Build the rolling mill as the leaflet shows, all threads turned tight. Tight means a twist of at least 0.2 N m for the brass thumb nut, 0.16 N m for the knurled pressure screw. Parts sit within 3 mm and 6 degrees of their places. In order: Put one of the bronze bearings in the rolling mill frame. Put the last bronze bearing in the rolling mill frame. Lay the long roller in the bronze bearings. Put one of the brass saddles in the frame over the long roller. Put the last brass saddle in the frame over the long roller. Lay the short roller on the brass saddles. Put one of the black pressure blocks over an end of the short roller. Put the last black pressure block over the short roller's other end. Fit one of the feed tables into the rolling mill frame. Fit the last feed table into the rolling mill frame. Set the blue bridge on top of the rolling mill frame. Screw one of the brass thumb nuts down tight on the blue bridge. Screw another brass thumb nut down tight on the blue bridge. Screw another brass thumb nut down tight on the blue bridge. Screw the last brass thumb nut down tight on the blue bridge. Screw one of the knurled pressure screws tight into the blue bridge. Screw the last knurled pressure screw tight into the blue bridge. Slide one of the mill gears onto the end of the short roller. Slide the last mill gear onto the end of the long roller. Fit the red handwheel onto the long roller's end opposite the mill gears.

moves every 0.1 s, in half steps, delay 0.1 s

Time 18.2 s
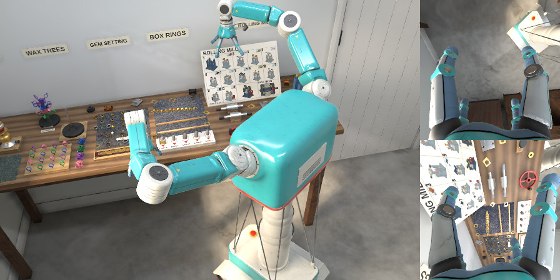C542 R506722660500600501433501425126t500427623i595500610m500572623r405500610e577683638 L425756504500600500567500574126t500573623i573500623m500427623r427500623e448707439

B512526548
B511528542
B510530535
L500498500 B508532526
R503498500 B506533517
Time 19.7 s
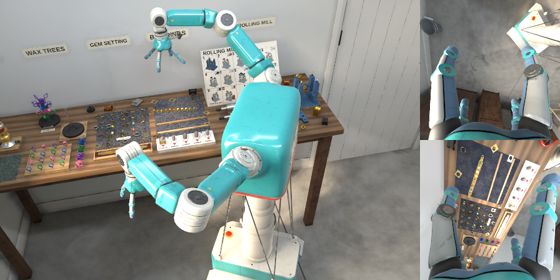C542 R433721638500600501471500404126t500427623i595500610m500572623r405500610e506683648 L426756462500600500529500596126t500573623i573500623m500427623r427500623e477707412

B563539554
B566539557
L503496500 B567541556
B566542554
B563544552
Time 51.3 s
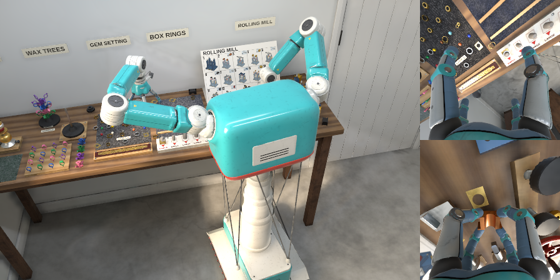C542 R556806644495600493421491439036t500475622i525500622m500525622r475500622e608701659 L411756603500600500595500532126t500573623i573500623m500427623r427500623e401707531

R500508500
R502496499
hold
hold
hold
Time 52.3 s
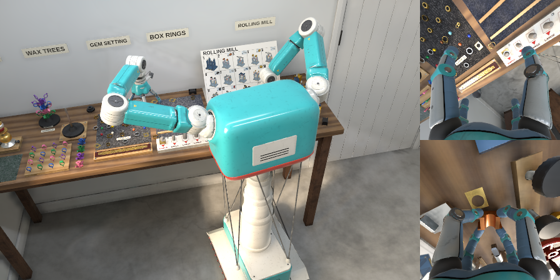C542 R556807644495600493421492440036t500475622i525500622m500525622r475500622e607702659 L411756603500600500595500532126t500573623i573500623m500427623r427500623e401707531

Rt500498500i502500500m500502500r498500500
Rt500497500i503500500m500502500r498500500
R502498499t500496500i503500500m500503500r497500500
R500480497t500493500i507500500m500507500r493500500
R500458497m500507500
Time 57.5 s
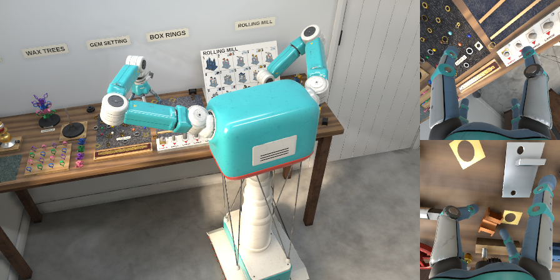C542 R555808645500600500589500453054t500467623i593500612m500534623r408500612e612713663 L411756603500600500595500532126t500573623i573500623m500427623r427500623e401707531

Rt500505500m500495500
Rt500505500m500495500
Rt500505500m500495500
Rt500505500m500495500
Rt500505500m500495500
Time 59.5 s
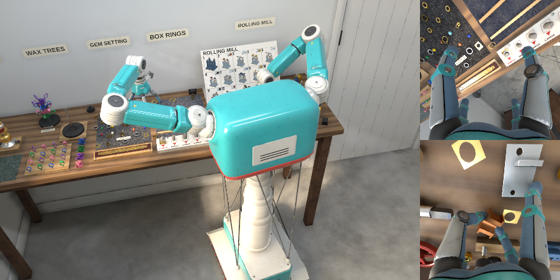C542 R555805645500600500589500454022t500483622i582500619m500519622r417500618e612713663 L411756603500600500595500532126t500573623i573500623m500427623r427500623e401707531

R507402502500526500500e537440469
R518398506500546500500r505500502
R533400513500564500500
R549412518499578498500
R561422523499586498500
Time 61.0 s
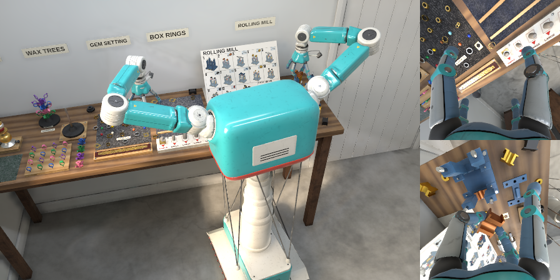C542 R601760663499600500414499449022t500483622i581500620m500519622r425500622e662702627 L411756603500600500595500532126t500573623i573500623m500427623r427500623e401707531

R592502537499582498500
R588508535499572498500
R569518527500554497500
R543522517500534497500
R521514507502516499500
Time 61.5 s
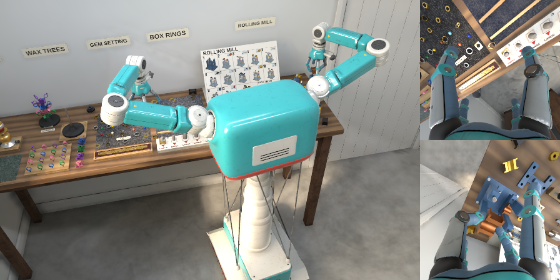C542 R623763672500600499401500512022t500483622i581500620m500519622r425500622e671710618 L412756603500600500595500532126t500573623i573500623m500427623r427500623e401707531

hold
R499498498500500500500
R499496498
hold
hold
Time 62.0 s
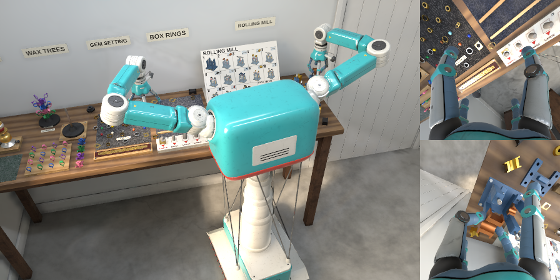C542 R625765672500600499401500517022t500483622i581500620m500519622r425500622e671711617 L411756603500600500595500532126t500573623i573500623m500427623r427500623e401707531

R498506497503492500500
R494518495504484499500
R495532496503486498500
R498540497502492499500
R499536498
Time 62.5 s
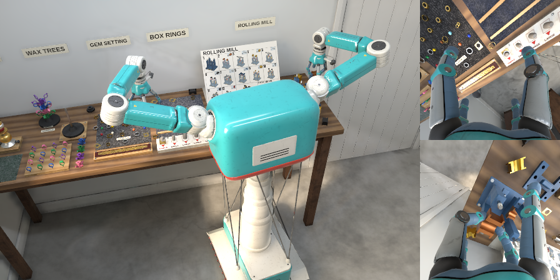C542 R624770672501600502400501508022t500483622i581500620m500519622r425500622e672712617 L411756603500600500595500532126t500573623i573500623m500427623r427500623e401707531

R500528497500498500500
R500532497
R502538499
R504536499
R506528501
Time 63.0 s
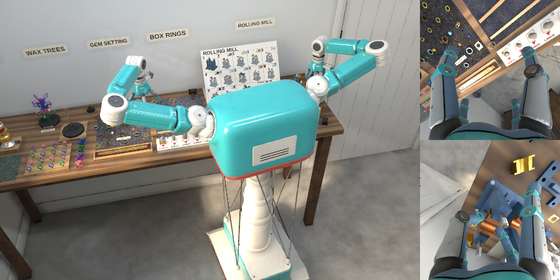C542 R624780672501600501400501507022t500483622i581500620m500519622r425500622e671712619 L411756603500600500595500532126t500573623i573500623m500427623r427500623e401707531

R506516501
hold
hold
R504498499
R507498499t500511494i503500498m500481491
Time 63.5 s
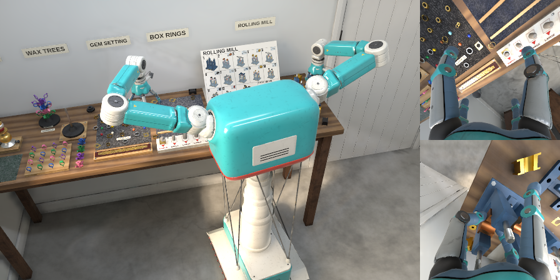C542 R624784672501600501400500506022t500484622i581500620m500520623r425500622e671713619 L411756603500600500595500532126t500573623i573500623m500427623r427500623e401707531

R518496501t500504499i501500499m500493498
R535496503501498502500t500499500i501500500m500501500
R548504503499492508500t500496501m500499499
R551512504495486514500t500493501m500495497
R538520506495484516500t500494501m500488497
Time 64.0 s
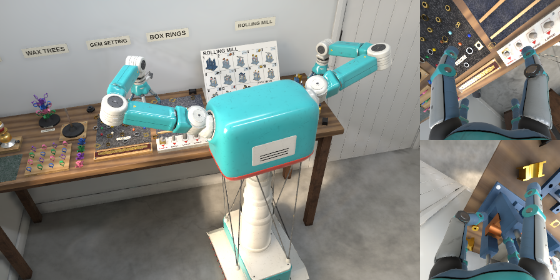C542 R629784672495600501400495501044t500483622i581500620m500541626r425500622e673714615 L411756603500600500595500532126t500573623i573500623m500427623r427500623e401707531

R523524507498484517500t500486501i508500495m500487496r491500495
R516528505498484517500t500479501i508500494m500491496r486500492
R515530503498484517500t500480501i507500495m500490496
R510530503498486514500i507500495m500487496r487500492
R507528499500488510500t500495500i508500493m500484497r491500494
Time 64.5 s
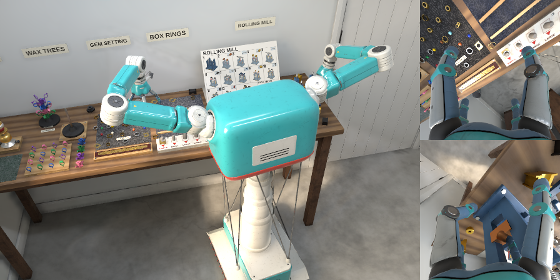C542 R632791674479598496403479486079t500461624i588500615m500553623r412500615e674716614 L411756603500600500595500532126t500573623i573500623m500427623r427500623e401707531

R506526498499494506500m500482498r494500495
R506522498m500481498
R506520498i502500498m500480499r499500499
R506518498i502500498m500478499r497500497
R508512497i504500496m500477499r497500497
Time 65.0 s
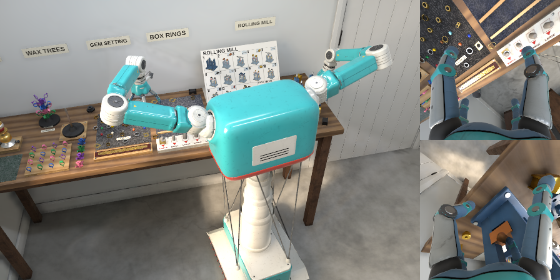C542 R631797674475597495405475483079t500458623i592500612m500550622r407500611e673716617 L411756603500600500595500532126t500573623i573500623m500427623r427500623e401707531

R509508498m500477498r497500497
Rm500476498
hold
Rm500475497
Rm500474497
R509498498t500496500m500477498
R496482495m500476498
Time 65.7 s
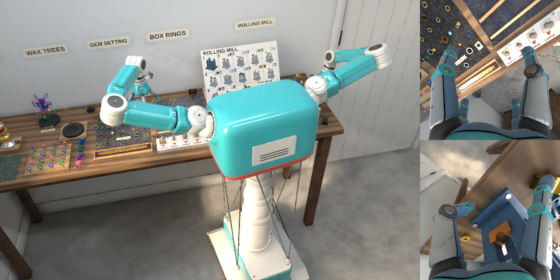C542 R631798674475597495405474482077t500458623i592500612m500548623r407500611e673716617 L411756603500600500595500532126t500573623i573500623m500427623r427500623e401707531

R485460494500500497500m500477497
R489428496
R496400498500498497500m500491498
R499388498501498494500m500512502
R497388500501500494500m500518503
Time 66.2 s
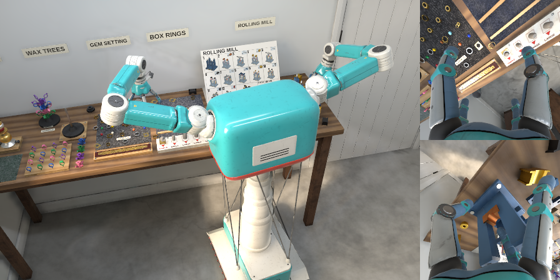C542 R629785673477597495404477482059t500454623i592500612m500527621r407500611e674715613 L412756603500600500595500532126t500573623i573500623m500427623r427500623e401707531

R486396495502496496500m500516502
R470406491503492498500m500510501
R437436481503484498500m500505500
R408466470503476498500
R395484465506468498500
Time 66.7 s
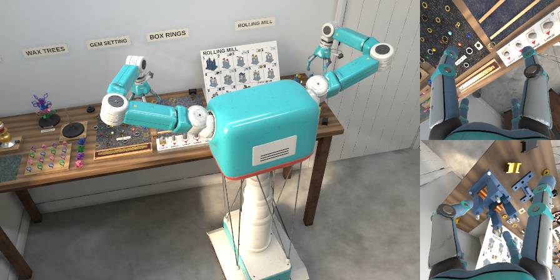C542 R622760671481598497405481476077t500454623i592500612m500545624r407500611e673713614 L412756603500600500595500532126t500573623i573500623m500427623r427500623e401707531

R395492465506466498500
R393498464506462498500
R392500465506460498500e449460558
R395504465508458497500
R395506465508456497500
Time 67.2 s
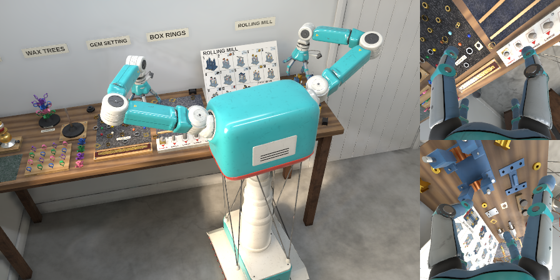C542 R593758662486599497418486445079t500454623i592500612m500546623r407500611e663705628 L412756603500600500595500532126t500573623i573500623m500427623r427500623e401707531

R396510464506456498500
R396512464506454498500
R395516465508454497500e396472558
R396520467505454496500e386476553
R397524466505454496500
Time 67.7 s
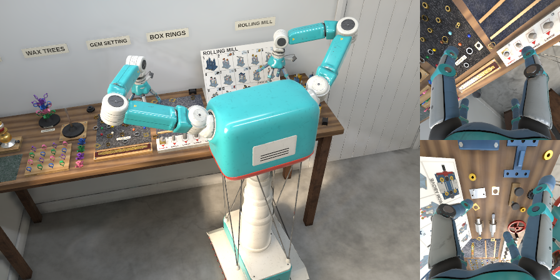C542 R564762653491600498448494415079t500454623i592500612m500546623r407500611e639696645 L412756603500600500595500532126t500573623i573500623m500427623r427500623e401707531

R400528466505456496500
R403536466505456496500
R403542466503458498500
R408550470503462498500
R415560472502464496500
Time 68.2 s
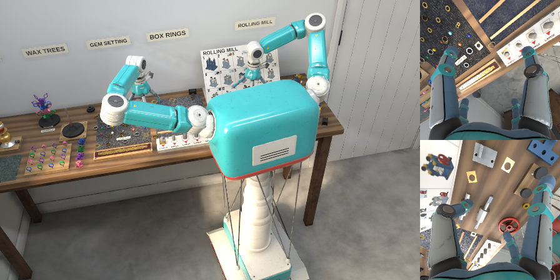C542 R537771645496600499487499401079t500454623i592500612m500546623r407500611e607696656 L411756603500600500595500532126t500573623i573500623m500427623r427500623e401707531

R429574474500466497500
R443582479502472499500e415548505
R465574487502480499500e437540501
R484558492502486499500
R498532497
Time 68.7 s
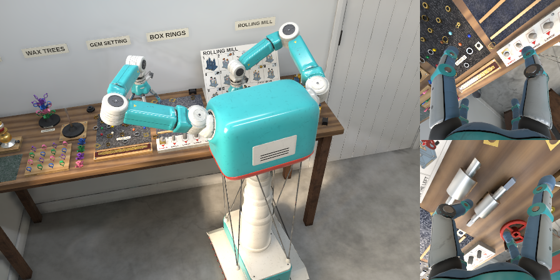C542 R519791639500600500515500401079t500454623i592500612m500546623r407500611e582707658 L411756603500600500595500532126t500573623i573500623m500427623r427500623e401707531

R500508500501498502500
hold
hold
hold
R501522504t500505500m500495500
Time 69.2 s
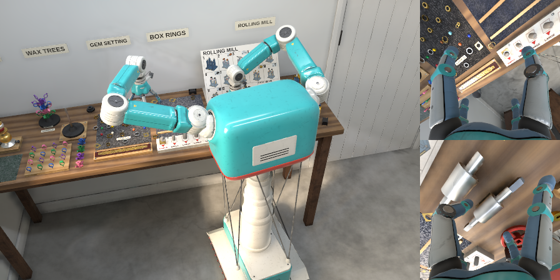C542 R518795639500600500519500402079t500454623i592500612m500546623r407500611e580710659 L411756603500600500595500532126t500573623i573500623m500427623r427500623e401707531

R500546510
R499552508t500505500
R498544504t500505500m500495500
R500526500t500505500m500495500
Rt500505500m500495500
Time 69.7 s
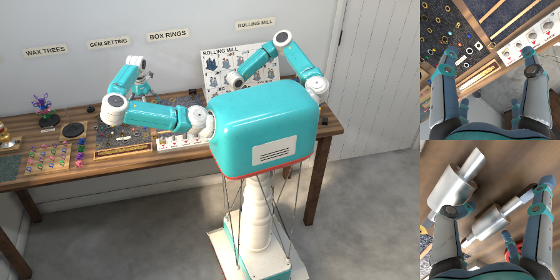C542 R518806641500600500519500402066t500461624i593500612m500540624r407500611e578716660 L411756603500600500595500532126t500573623i573500623m500427623r427500623e401707531

Rt500506500m500495500
Rt500506500m500494500
Rt500506500m500494500
Rt500506500m500494500
Rt500506500m500494500
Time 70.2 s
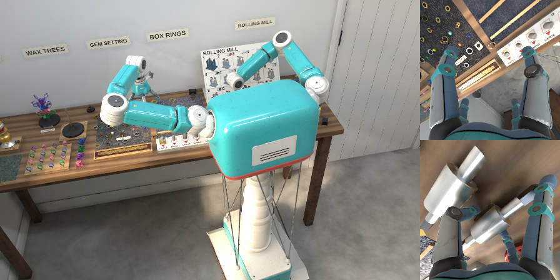C542 R518807641500600500519500402050t500469624i593500611m500533624r406500611e578717660 L411756603500600500595500532126t500573623i573500623m500427623r427500623e401707531

Rt500506500m500494500
Rt500506500m500494500
Rt500506500m500494500
Rt500506500m500499500r498500498
Rt500507497i503500498m500489496
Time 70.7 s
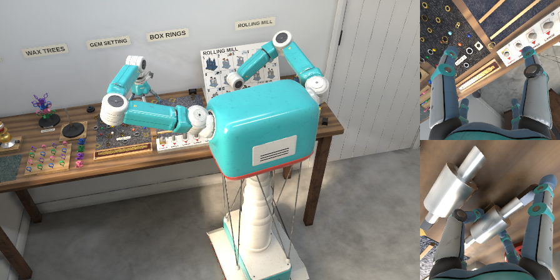C542 R518807641500600500519500402036t500477624i593500611m500527624r406500611e578717660 L411756603500600500595500532126t500573623i573500623m500427623r427500623e401707531

Rt500519490i501500500m500471485r501500500
Rt500528481i498500502m500458470r503500502
Rt500530478i494500505m500456466r505500504
Rt500531478i493500505m500456466r506500505
Rt500530479i493500505r507500505
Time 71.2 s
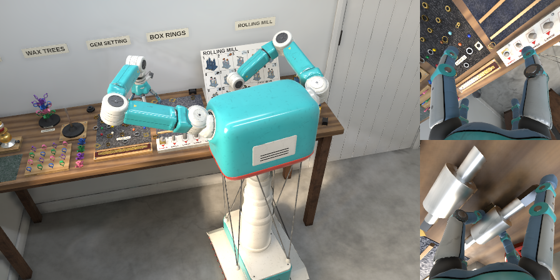C542 R518807641499600500519500402031t500480623i593500611m500525623r407500611e578717660 L411756603500600500595500532126t500573623i573500623m500427623r427500623e401707531

Rr507500506
R499490498i495500504r507500505
R499468498r505500504
R499440498
R503410500
